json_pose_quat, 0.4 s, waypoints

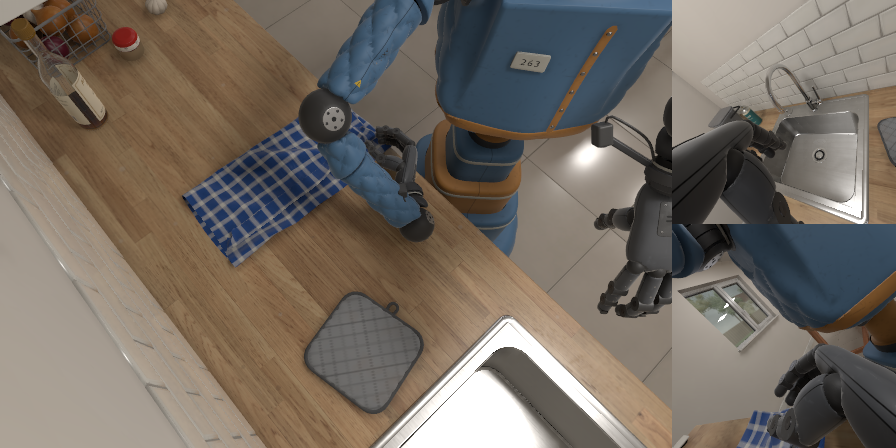R 196 -328 62, -61 -78 -14, -79 62 2, 22, tips 17 27 124, 25 66 125, 6 66 125, -14 67 121. L 563 -27 365, 1 0 -100, -100 0 -1, 96, tips 17 13 122, 29 -105 124, 6 -107 125, -18 -107 121. Camera 784 -380 990, -38 -2 -92, -6 100 0
{"right": {"position": [0.196, -0.328, 0.062], "rotation": [0.594, 0.337, -0.675, 0.279], "gripper": 0.022, "thumb": [0.017, 0.027, 0.124], "index": [0.025, 0.066, 0.125], "middle": [0.006, 0.066, 0.125], "ring": [-0.014, 0.067, 0.121]}, "left": {"position": [0.563, -0.027, 0.365], "rotation": [0.004, -0.706, 0.708, -0.005], "gripper": 0.096, "thumb": [0.017, 0.013, 0.122], "index": [0.029, -0.105, 0.124], "middle": [0.006, -0.107, 0.125], "ring": [-0.018, -0.107, 0.121]}}

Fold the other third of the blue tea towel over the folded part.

{"right": {"position": [0.214, -0.313, 0.081], "rotation": [0.558, 0.330, -0.718, 0.254], "gripper": 0.030, "thumb": [0.017, 0.023, 0.124], "index": [0.025, 0.070, 0.125], "middle": [0.006, 0.070, 0.125], "ring": [-0.014, 0.071, 0.121]}, "left": {"index": [0.029, -0.107, 0.124]}}
